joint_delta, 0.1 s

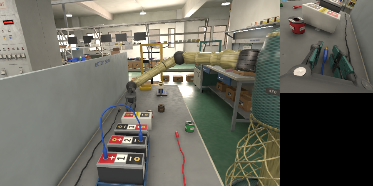R joints 100 76 54 80 -14 -60 76, 732 -565 31, 30 82 -49, 94 -34 1, 32. Torso joints 620. Base. Camera 993 426 460, -31 -90 -29, -94 33 -4

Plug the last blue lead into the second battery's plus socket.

R497499501496504497496468
